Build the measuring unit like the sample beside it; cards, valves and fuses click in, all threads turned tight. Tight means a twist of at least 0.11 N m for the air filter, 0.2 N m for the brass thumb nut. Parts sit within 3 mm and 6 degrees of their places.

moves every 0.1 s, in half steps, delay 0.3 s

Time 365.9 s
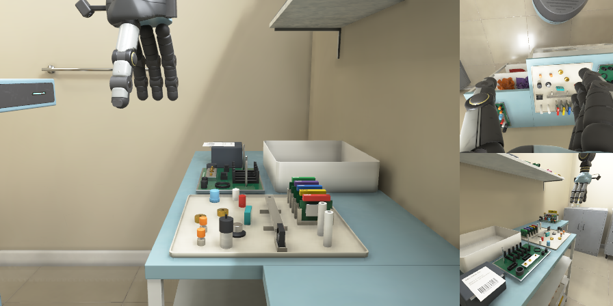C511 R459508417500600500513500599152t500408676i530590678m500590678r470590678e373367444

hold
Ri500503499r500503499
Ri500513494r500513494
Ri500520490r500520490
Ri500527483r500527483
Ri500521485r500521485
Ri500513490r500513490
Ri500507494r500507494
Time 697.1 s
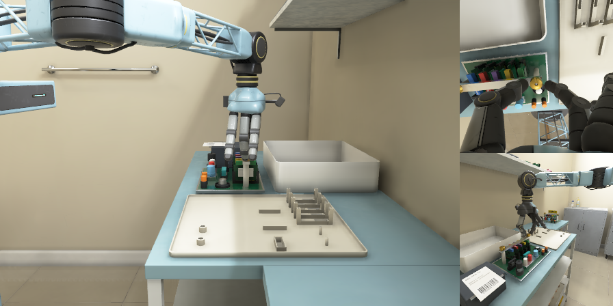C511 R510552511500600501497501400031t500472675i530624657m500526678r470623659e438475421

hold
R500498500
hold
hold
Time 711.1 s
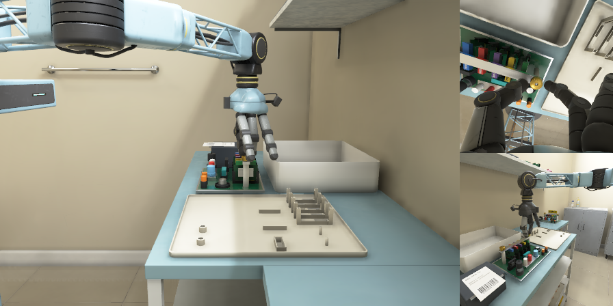C511 R510553511500600500526500403030t500472675i530625657m500525678r470625657e438476421

R498500500500526500500t500501500m500498499
R500500500500550500500t500505498i500497502m500491496r500496504
R500500498500568500500t500509497i500493506m500484494r500493506e500500500
R500500500500578500500t500510496i500493506m500483494r500493506
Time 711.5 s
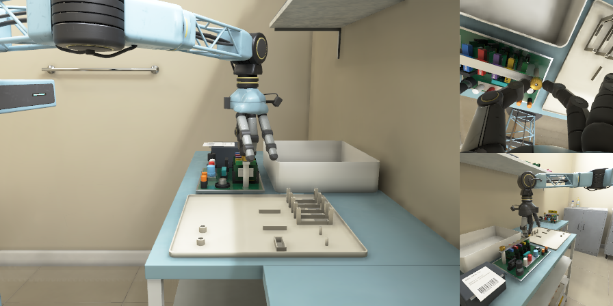C511 R510553511500600500522500402022t500476676i530625657m500522678r470625657e438476421

R498500500500582500500t500510496i500492506r500492506
R498500500500584500500i500492506r500492506
R500500500500584500500i500492506r500492506e502506500
R500500500500582500500i500492505r500492505
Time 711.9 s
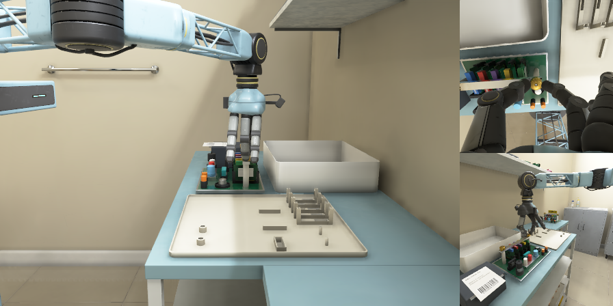C511 R510553511500600500478500402020t500477675i530619662m500520677r470619662e438476421

R500500500500582500500i500492505r500492505
R498500502500582500500e500502502
R500500502500582500500i500494503m500484494r500494503
R500500500500582500500e500502500
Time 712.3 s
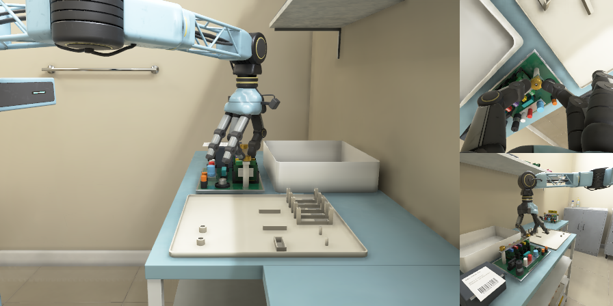C511 R510553511501600500420501440019t500477675i530607670m500520677r470607670e438475421

R500500500500582500500i500495502r500496502
R500500500500582500500i500495502r500495502
R500500502500582500500i500495502e503498505
R502500502500582500500
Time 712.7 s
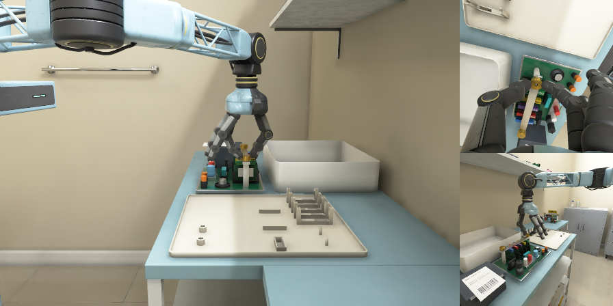C511 R510553511501600500400501497019t500478675i530601674m500520677r470601674e438475421

R502500500500582500500r500498501e500502500
R500500500500582500500
R502502500500584500500e500502500
R502500500500584500500
